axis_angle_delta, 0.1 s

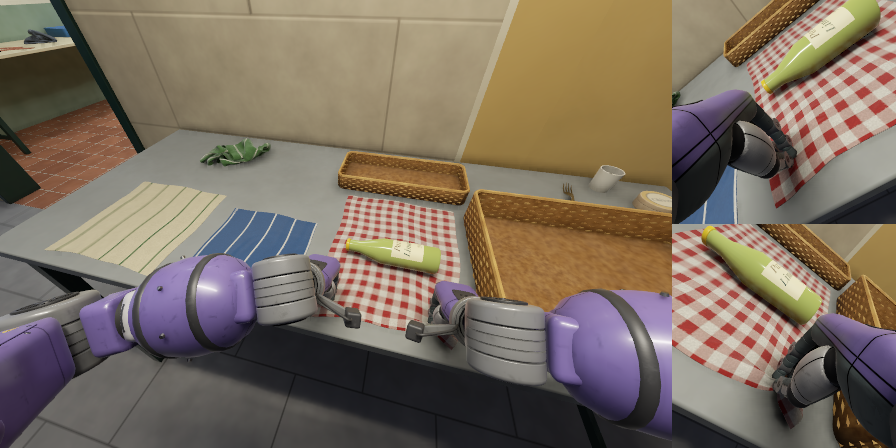R 437 -102 15, 1 -1 -100, 100 0 1, 0, tips 17 45 122, 21 56 126, 6 51 124, -13 49 122. L 434 105 23, 2 0 -100, -100 0 -2, 0, tips 15 -47 123, 22 -55 126, 4 -53 124, -13 -57 123. Base. Head 14 43. Camera 180 21 471, 71 18 -68, 25 -97 0

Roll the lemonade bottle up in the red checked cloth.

right position: 0.0 0.0 -0.3; rotation: -0.26 0.96 0.12 0.3; thumb: 0.4 3.4 -2.1; index: -0.2 -2.8 -1.4; middle: -0.1 -1.0 -0.6; ring: 0.0 0.1 0.0
left position: 0.0 -0.1 -0.6; gripper: 3.5; thumb: 0.0 2.6 0.1; index: 0.1 -1.8 0.1; middle: -0.1 -1.9 0.2; ring: 0.0 -1.4 0.0
base: 0.0 0.0 0.0
